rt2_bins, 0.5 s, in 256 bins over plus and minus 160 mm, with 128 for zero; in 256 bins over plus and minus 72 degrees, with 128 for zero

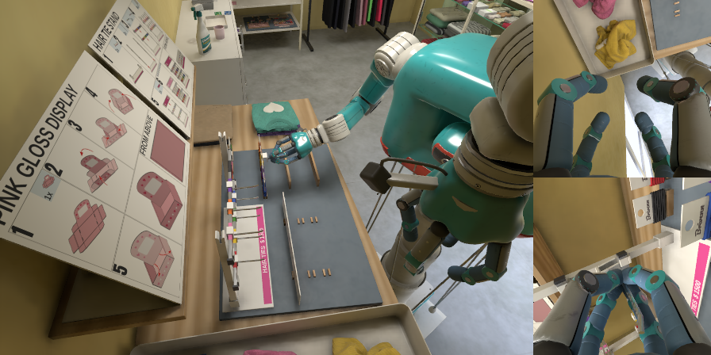R 339 -406 204, 84 -38 -39, 17 86 -47, 0, tips 0 -6 123, 7 0 123, 0 7 124, -7 0 123. L 502 141 552, 0 0 -100, 0 -100 0, 42, tips 0 28 123, 28 0 123, 0 -28 123, -28 0 123. Base. Camera 750 185 861, -37 -58 -72, -82 57 -3

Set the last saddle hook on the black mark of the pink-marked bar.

0 190 170 178 135 121 128 255 128 128 128 128 128 128 128 127 127 128 128 128 128 128 128 128 128 128 170 128 128 128 128 128 128 128 128 128 128 128 128 128 128 128
